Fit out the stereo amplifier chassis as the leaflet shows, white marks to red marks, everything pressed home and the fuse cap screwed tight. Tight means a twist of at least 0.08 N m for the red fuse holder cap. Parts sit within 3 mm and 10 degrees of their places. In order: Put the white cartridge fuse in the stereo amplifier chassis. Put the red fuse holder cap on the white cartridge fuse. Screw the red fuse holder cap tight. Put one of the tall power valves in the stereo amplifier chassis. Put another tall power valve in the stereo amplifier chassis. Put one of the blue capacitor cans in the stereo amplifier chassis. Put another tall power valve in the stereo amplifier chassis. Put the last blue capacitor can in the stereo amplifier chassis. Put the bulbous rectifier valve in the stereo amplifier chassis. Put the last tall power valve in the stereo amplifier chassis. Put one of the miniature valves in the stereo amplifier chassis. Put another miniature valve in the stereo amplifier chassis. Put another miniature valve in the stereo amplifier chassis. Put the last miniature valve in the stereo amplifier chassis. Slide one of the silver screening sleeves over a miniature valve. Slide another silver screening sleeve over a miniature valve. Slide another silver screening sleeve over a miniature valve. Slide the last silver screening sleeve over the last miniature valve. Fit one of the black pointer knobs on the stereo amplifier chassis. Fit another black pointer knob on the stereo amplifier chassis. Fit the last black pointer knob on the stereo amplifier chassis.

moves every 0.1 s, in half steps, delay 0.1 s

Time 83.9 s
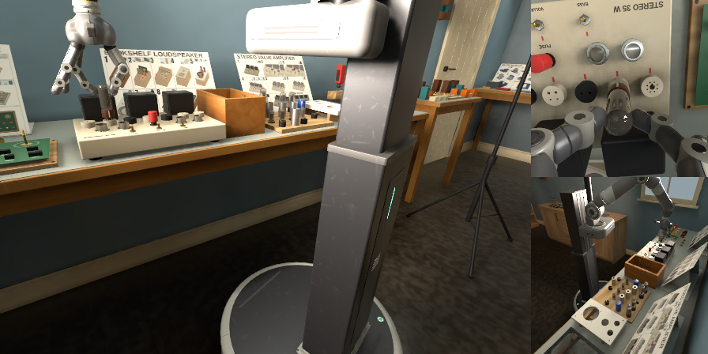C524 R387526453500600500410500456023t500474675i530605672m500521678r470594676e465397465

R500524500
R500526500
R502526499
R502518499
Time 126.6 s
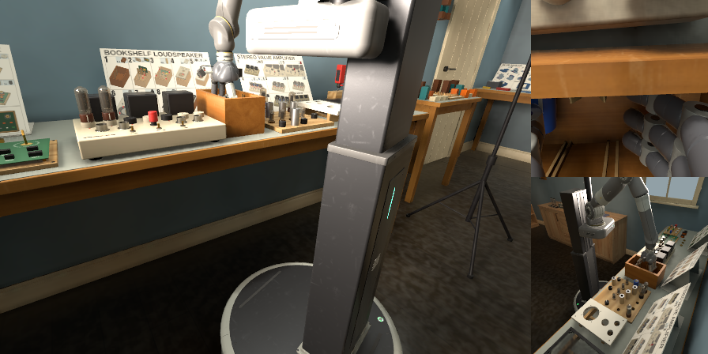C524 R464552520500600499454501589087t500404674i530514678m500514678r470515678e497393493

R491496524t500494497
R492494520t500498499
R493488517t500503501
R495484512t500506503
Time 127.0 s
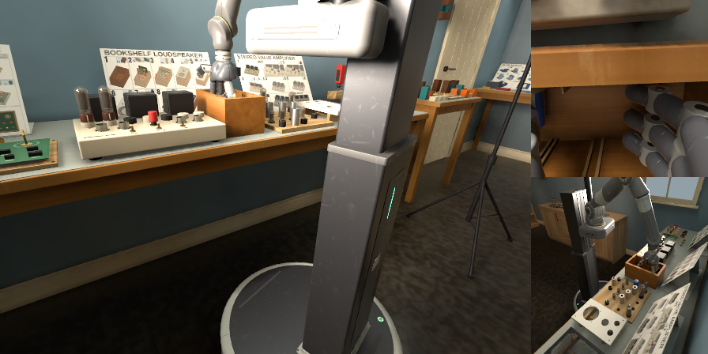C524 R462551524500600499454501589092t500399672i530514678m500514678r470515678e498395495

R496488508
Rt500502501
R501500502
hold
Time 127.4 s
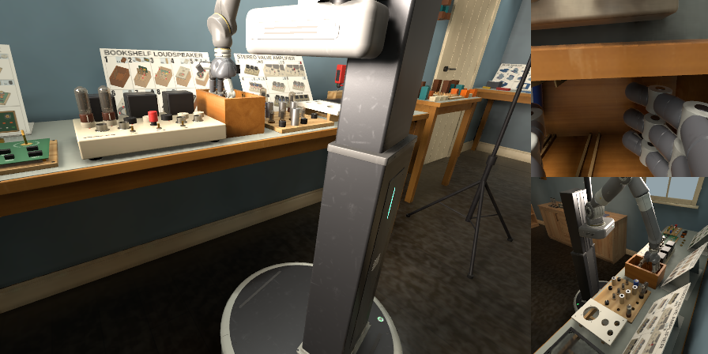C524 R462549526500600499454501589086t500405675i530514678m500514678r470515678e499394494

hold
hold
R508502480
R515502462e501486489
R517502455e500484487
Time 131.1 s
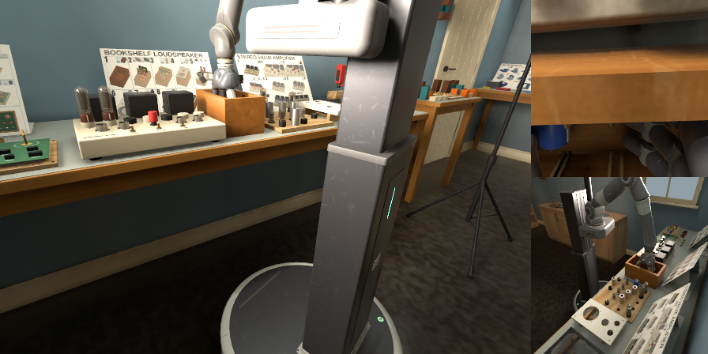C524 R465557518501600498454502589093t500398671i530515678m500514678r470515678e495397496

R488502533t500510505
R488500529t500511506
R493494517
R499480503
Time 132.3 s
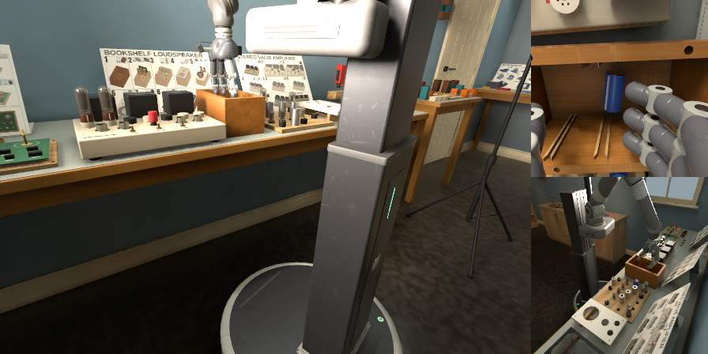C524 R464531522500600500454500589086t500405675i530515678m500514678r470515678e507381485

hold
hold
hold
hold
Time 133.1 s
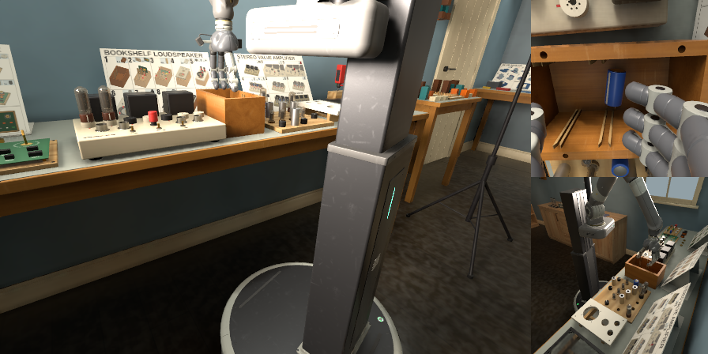C524 R464527522500600499454501589086t500405675i530515678m500514678r470515678e509379483

Rt500498497i500507499m500506499r500506499
Rt500503501i500509501
Rt500517506i500514504m500506499r500506499
Rt500522507i500514503m500508500r500508500
Ri500514503m500509500r500509501
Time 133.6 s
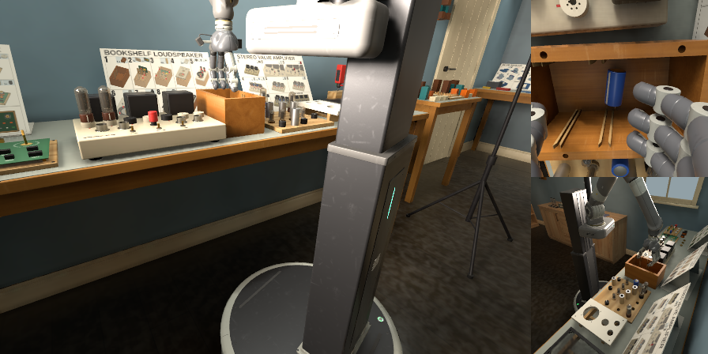C524 R464527522500600499454501589085t500412677i530525680m500520677r470521677e509379483

Rt500515503i500515502m500509501r500510501
Rt500513502i500515502m500510501r500510501
Rt500512501i500514501m500510501r500509500
Rt500511500i500512500
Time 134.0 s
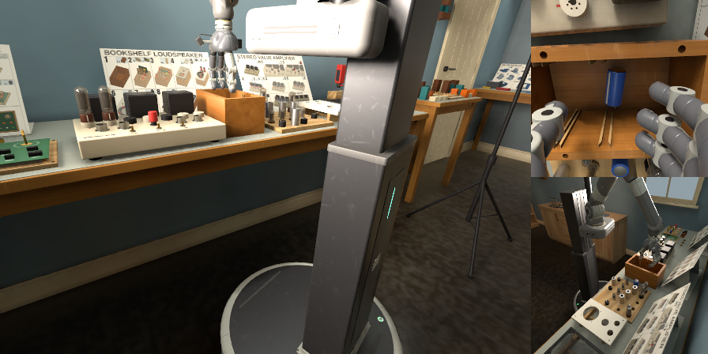C524 R464527522500600499454501589077t500431682i530542683m500531678r470532678e509379483

Rt500510500i500510499m500504500
Rt500510499i500510498
Rt500509499i500510498
R499502498t500509498i500510498
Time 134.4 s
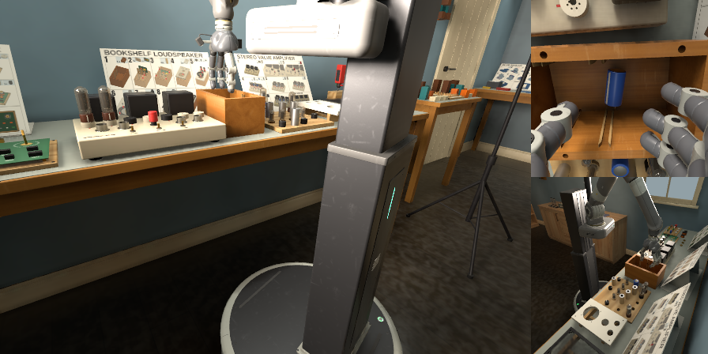C524 R464527522500600499454501589070t500443682i530555682m500536678r470536678e509379483

R496518493503504501500t500509498i500511498
R494536489503508501500t500509498i500510498
R494546487503508501500t500509497i500508498
R493550490503508501500t500509497
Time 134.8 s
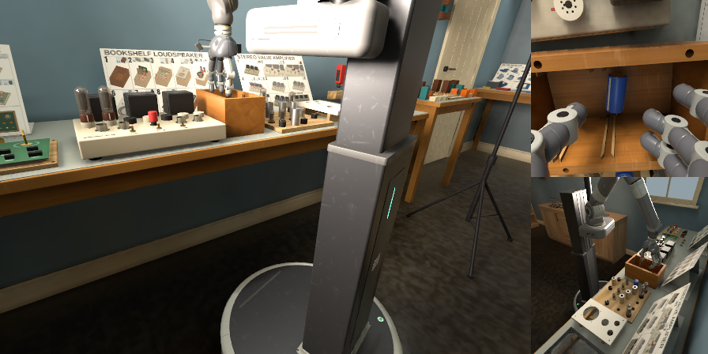C524 R463532520500600500457500590060t500453679i530567679m500536678r470536678e506381484

R496552493503506501500t500507497
R499550496
R499546498
R500540500
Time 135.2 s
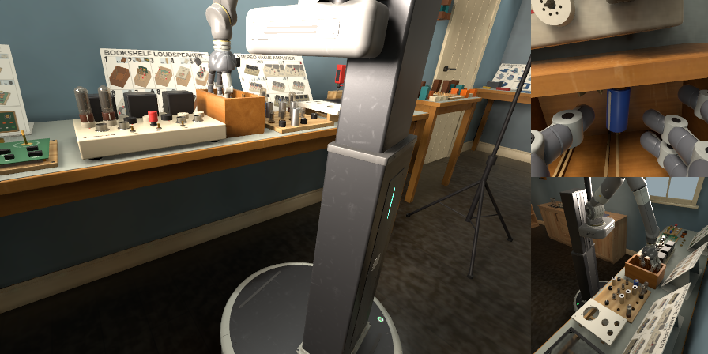C524 R462544519499600501460499592052t500461676i530570678m500536678r470536678e500387488

R498524501
hold
R502500499
hold
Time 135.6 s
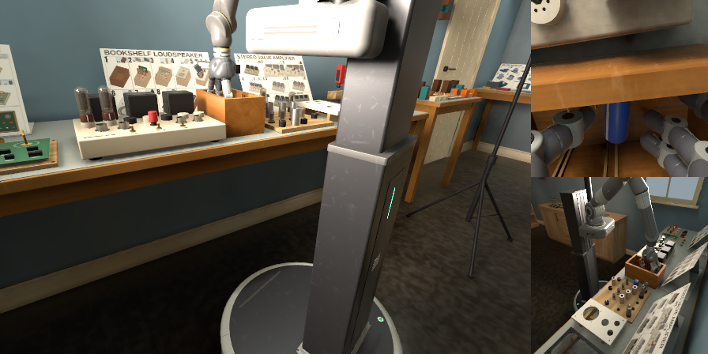C524 R462548519499600502460498592052t500461676i530570678m500536678r470536678e497391490

R500502500
R498514501
R500530500
R501538502
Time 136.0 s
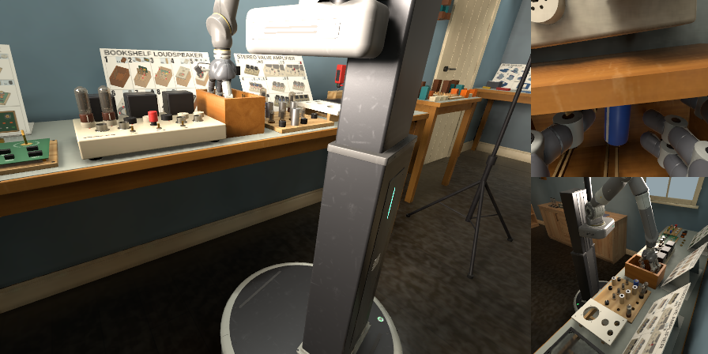C524 R462551519499600502460498592052t500461676i530570678m500536678r470536678e496391491

R502538499
R504528492
R506516487
R507508481
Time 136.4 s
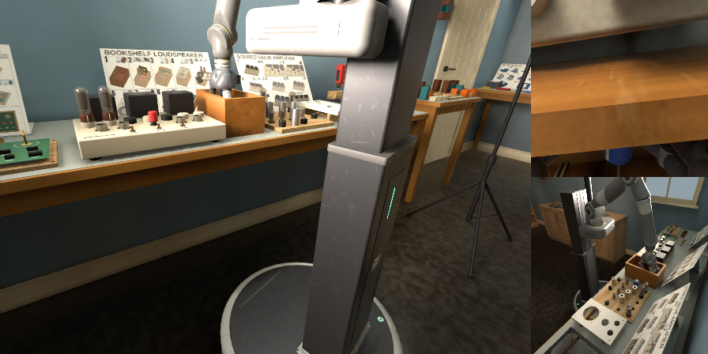C524 R463558518499600501460498592052t500461676i530570678m500536678r470536678e492397493

R509504476
R511500475
R509500476
R510500478
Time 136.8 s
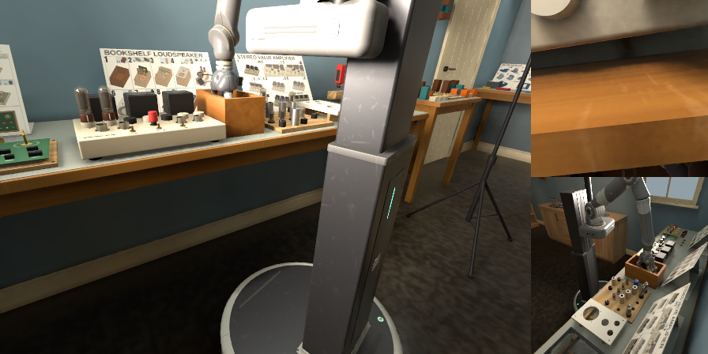C524 R465558513499600502460498592052t500461676i530570678m500536678r470537678e491396492

R510500478
R506500486
hold
hold
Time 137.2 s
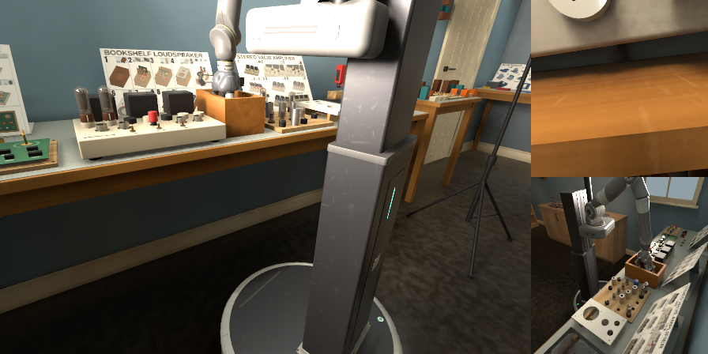C524 R466558510499600502460498592052t500461676i530570678m500536678r470537678e490395490

R501500497t500505500i500529494m500495500r500535503
Ri500555479r500588479
R501500497t500505500m500499500
Rt500506500
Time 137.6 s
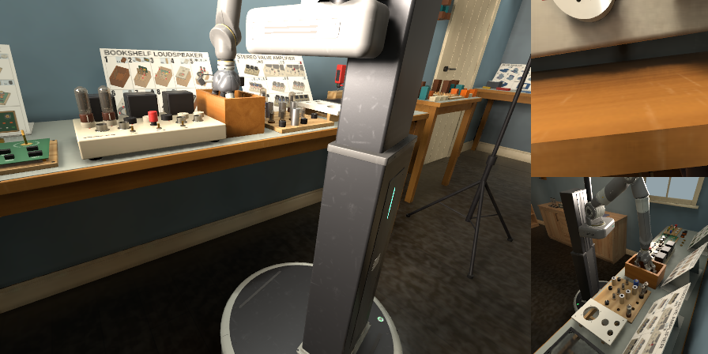C524 R466558509499600502460498592047t500464676i530595674m500534678r470566682e490394489

Rt500506500
hold
Rt500506500
Rt500506500
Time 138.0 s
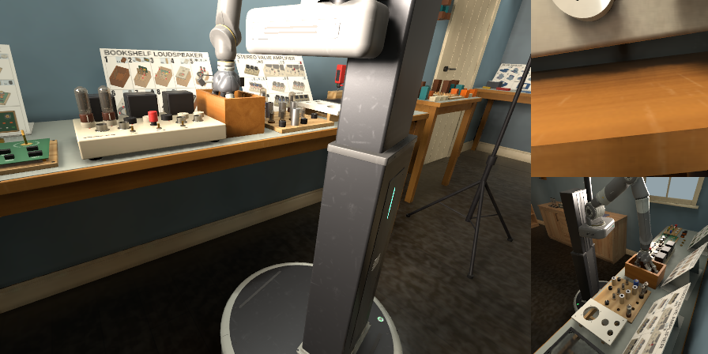C524 R466559509499600502460498592042t500470676i530624657m500535678r470624657e490395490

Rt500506500
Rt500506500
Rt500506500
Rt500506500
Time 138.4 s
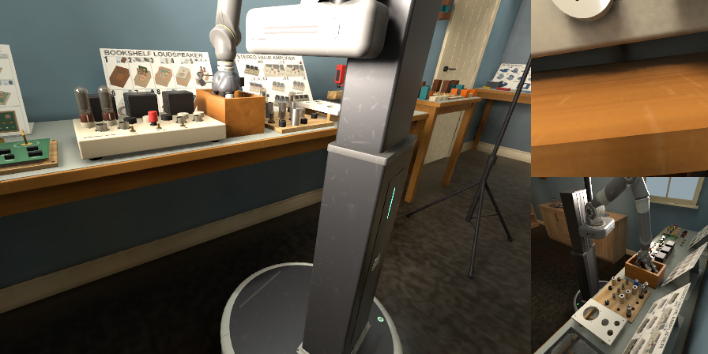C524 R466559509499600502460498592035t500476676i530624657m500535678r470624657e490395490

Rt500506500
Rt500506500
Rt500502499i500499501m500496499
Ri500496504m500495499r500498502
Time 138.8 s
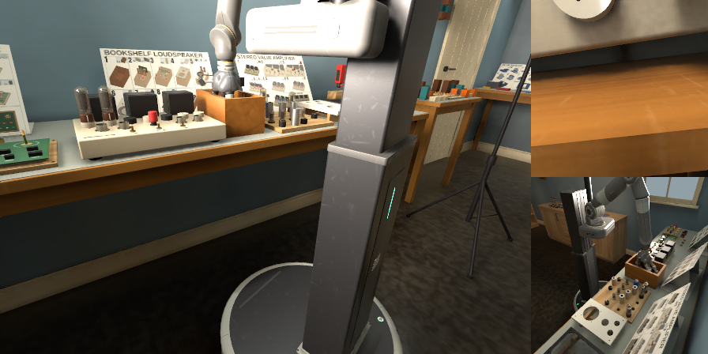C524 R466558509499600502460498592032t500481677i530624657m500536678r470624657e490395490

Rt500502499i500494505m500493499r500497503
R500494500m500494499r500496503
R502488499500498500500i500498502m500495499r500497503
R502482499500496500500i500497502
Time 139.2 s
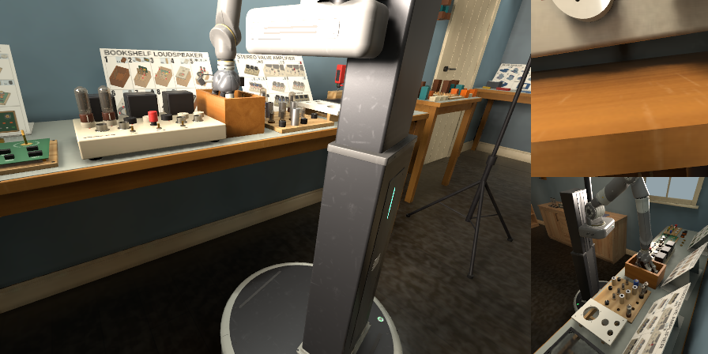C524 R466558509499600502460498592031t500480676i530619662m500534678r470621661e490395490

R504478501500494500500t500503499r500496503
R505474503500492500500i500498501r500497502
R509474503500492500500i500499501
R514474506500494500500r500498501
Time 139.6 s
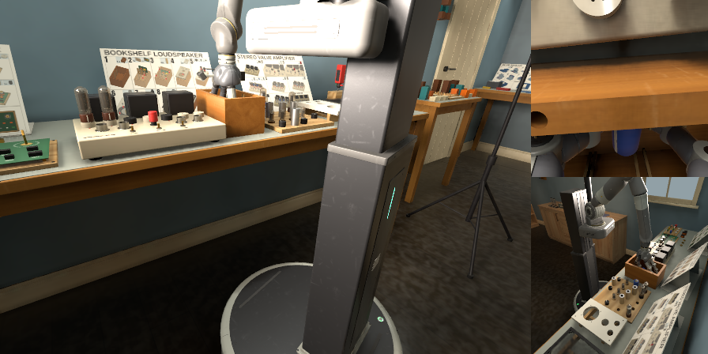C524 R467553510499600502456498590031t500480676i530616664m500534678r470617663e493391488

R514476506500494500500
R517478507500492500500
R519480507500492500500
R521482508500494500500
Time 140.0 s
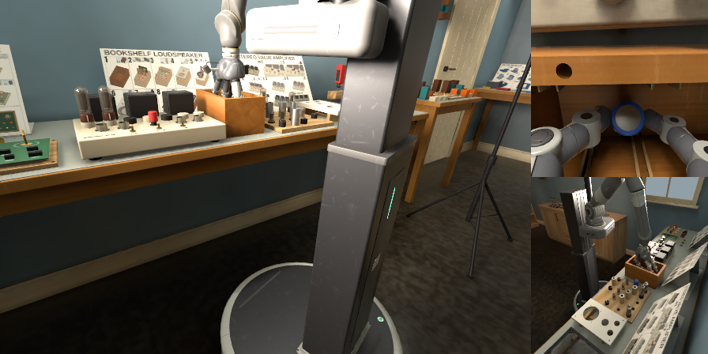C524 R471548511499600502451498587031t500480676i530616664m500534678r470615664e499387487

R521484508499496498500
R512484505
R503482503
R500478500
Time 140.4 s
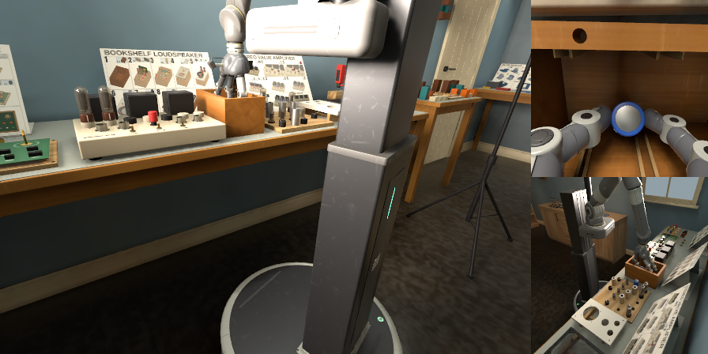C524 R474544512499600502448498586031t500480676i530616664m500534678r470615664e504384486

R502474499e523484493
R500472500e525484492
R500472500e519484488
R499478498e515486487
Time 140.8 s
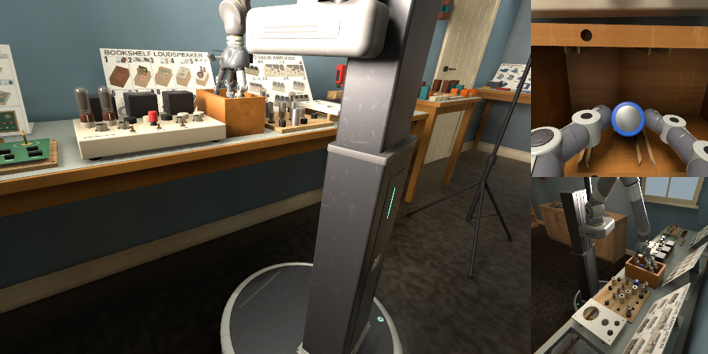C524 R474538512499600502449498586031t500480676i530616664m500534678r470615664e508381484

R500482500e511490490
Re505494496
hold
R500500500
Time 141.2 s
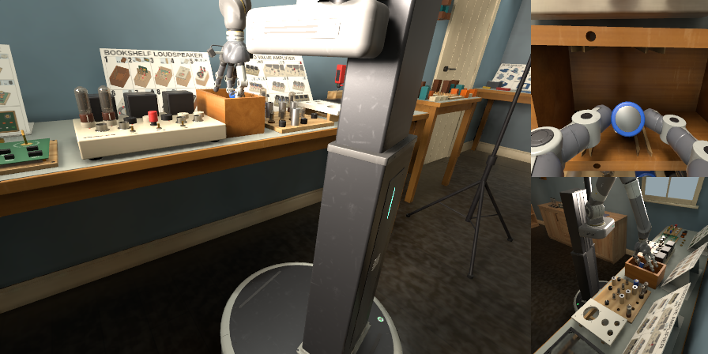C524 R474535512499600502449498586031t500480676i530616664m500534678r470615664e510378482

hold
Rt500504498m500494499r500501500
Rt500508497i500499501m500489497r500498502
Rt500511495i500496503m500482495r500493505
Rt500512496i500493505m500480495
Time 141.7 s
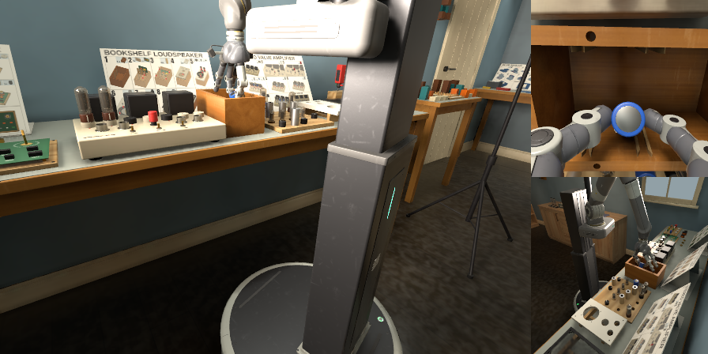C524 R474535512499600502449498586030t500481676i530616664m500534678r470616664e510378482

R499496498r500492505
R497484497t500511496i500494504r500492505
R494472494i500494504r500492505
R491466492i500495503r500492505
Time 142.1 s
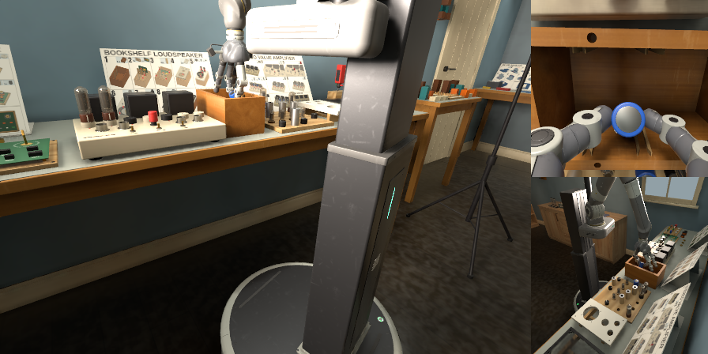C524 R474534512499600502449498586028t500482676i530609669m500533678r470607670e510377481

R492468494
R495480497
Ri500497501
hold
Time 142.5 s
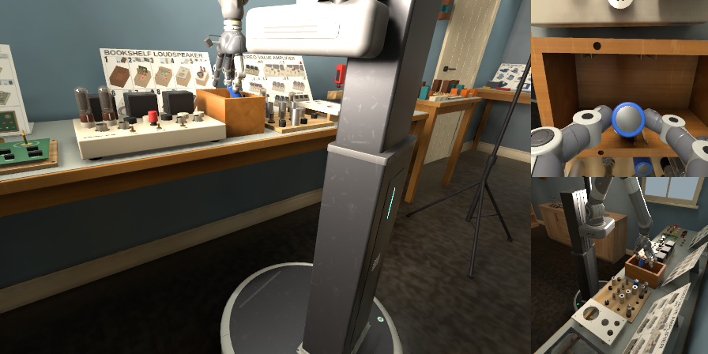C524 R473528511499600502449498586028t500482676i530604672m500533678r470599675e513374477

Ri500496502
R500496500i500495502
R499476498
R499454498
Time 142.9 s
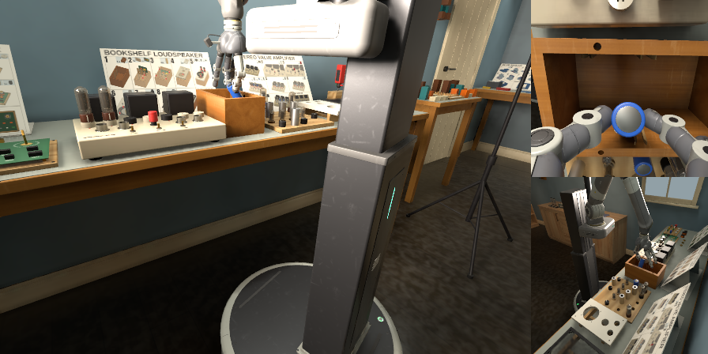C524 R473528511499600502449498586028t500482676i530600674m500533678r470599675e513374477

R502440499i500497501
R504436501500502500500
R511438509500510500500
R520448517504522499500
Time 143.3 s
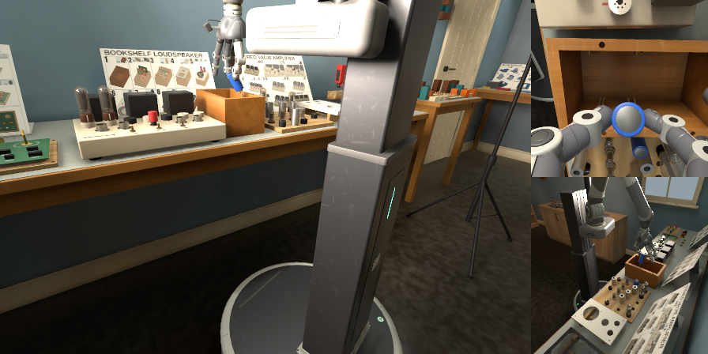C524 R473516511499600502449498586028t500482676i530595676m500533678r470599675e518368468

R533470529506536498500
R544490540508548498500
R551500547510554497500
R550502545512554498500
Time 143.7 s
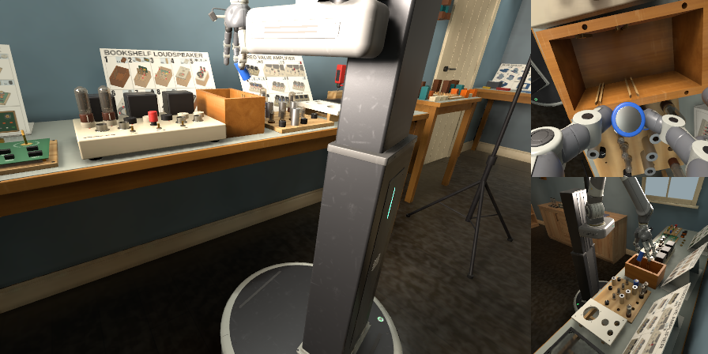C524 R480508517501600506473494596028t500482676i530595676m500533678r470599675e521365462

R549502543515552500500
R549502543515552500500
R550502545513552500500
R550504545513554502500
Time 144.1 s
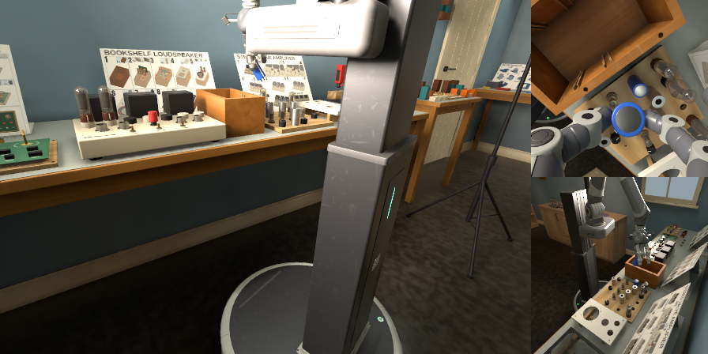C524 R491509527506599514514485598028t500482676i530595676m500533678r470599675e520365462

R549504543516552503500
R549502543518552505500
R549500543518552505500
R550502545516552505500
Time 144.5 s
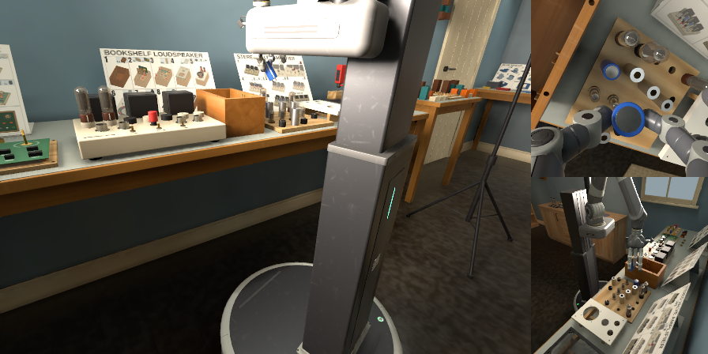C524 R501509536509597520547478585028t500482676i530595676m500533678r470599675e518366464

R548502545517550507500
R548502545520550508500e492508513
R549502543520550508500
R551502542520550510500
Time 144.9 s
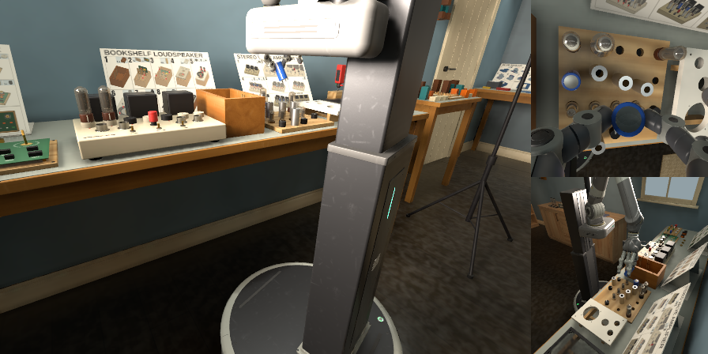C524 R513510548514595529580472552028t500482676i530595676m500533678r470599675e516368467

R548502545520550510500
R550502545521550512500
R550502545521548514500
R549502543521548514500
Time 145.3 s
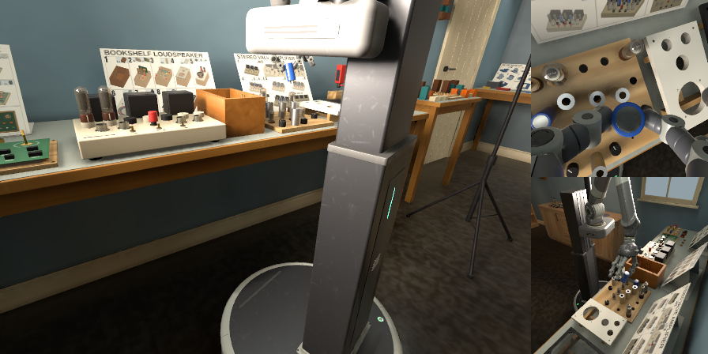C524 R524511558518592536596476513028t500482676i530595676m500533678r470599675e512370471

R549500543523548514500
R548504544523546514500
R545520542521542514500
R542538539519538515500
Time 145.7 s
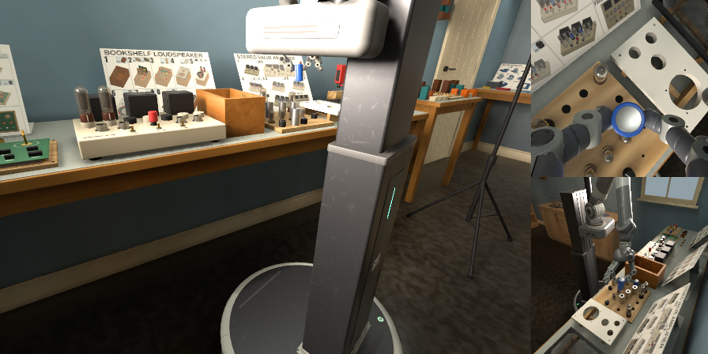C524 R535511568522588543596488475028t500482676i530595676m500533678r470599675e507375476

R527558525513524508500
R511570509507510502500
R501574502
R498572501
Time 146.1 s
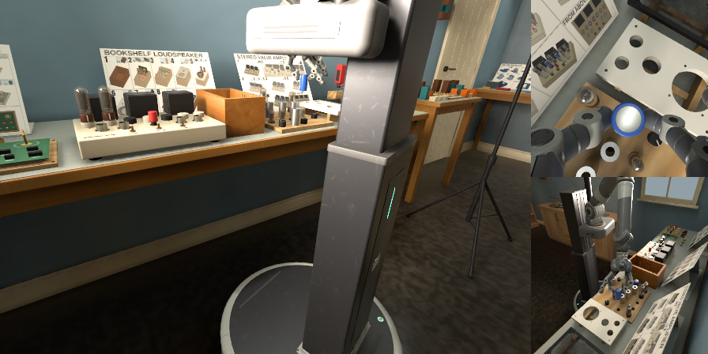C524 R541523574525585546590498455028t500482676i530595676m500533678r470599675e502385487

R498562501500500500500
R499550498
R499540498
R499536498
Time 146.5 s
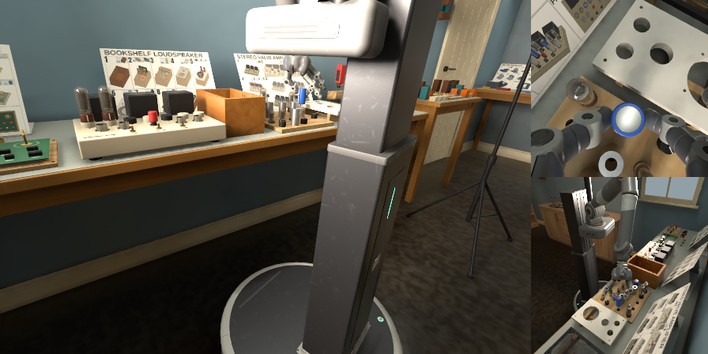C524 R541537574525585547589498455028t500482676i530595676m500533678r470599675e498395495

R500522500
hold
hold
hold
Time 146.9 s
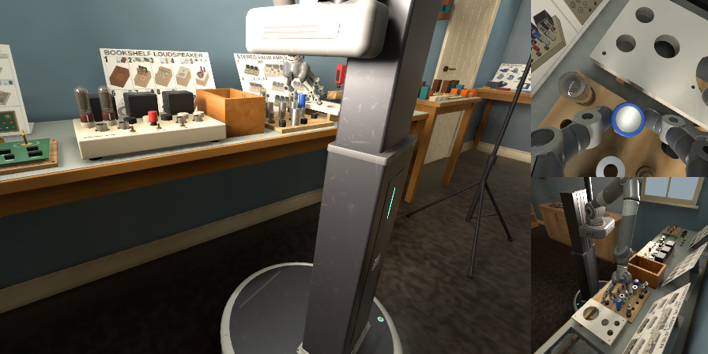C524 R541542574525585547589498455028t500482676i530595676m500533678r470599675e497399498

R499510498
R499518498e490518507
R500518500
R500516500
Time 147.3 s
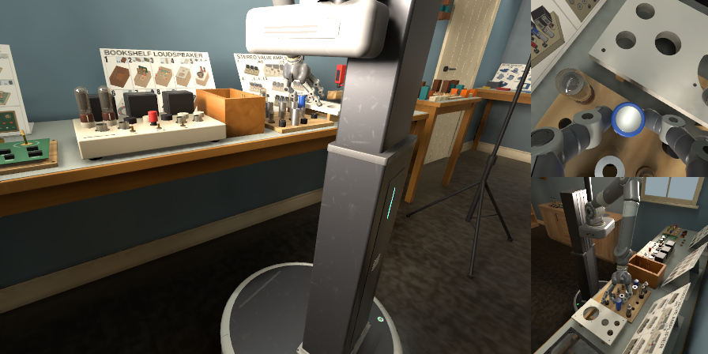C524 R541544574525585547589498455028t500482676i530595676m500533678r470599675e496401498

R499516498
R500514500
hold
R500502500
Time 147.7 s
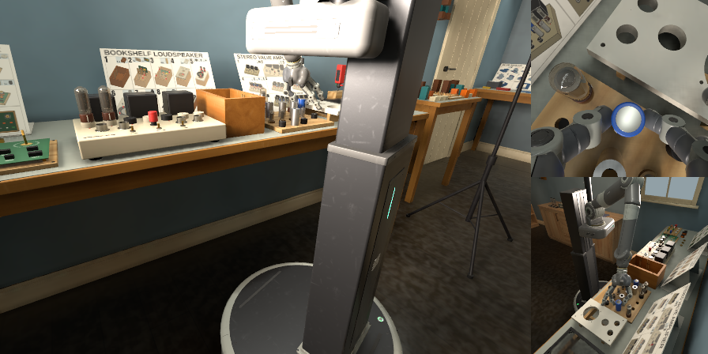C524 R541548574525585547589498455028t500482676i530595676m500533678r470599675e495404500

hold
hold
Rt500496499m500506501
hold
Rm500507501
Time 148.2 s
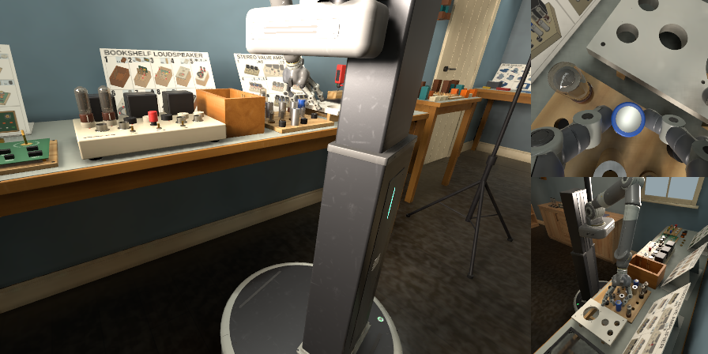C524 R541548574525585547589498455029t500481676i530595676m500534678r470599675e495404500

Rt500495499m500505500
Rt500493500m500505499
Rt500492501m500504499
Rm500503499
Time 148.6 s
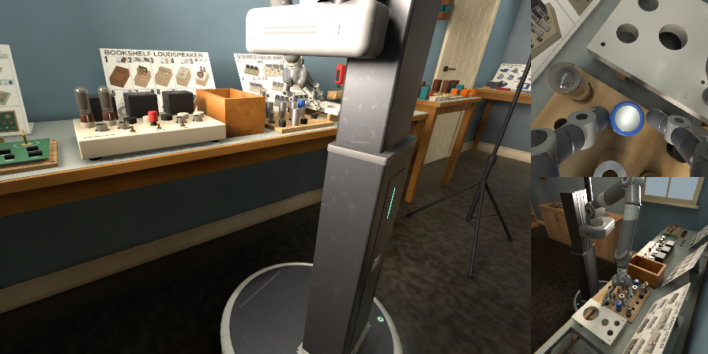C524 R541548574525585547589498455042t500476675i530595676m500541679r470599675e495404500

Rt500496501m500502500
hold
Rm500501500
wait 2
R500476500t500485500i500524486m500498500r500526482
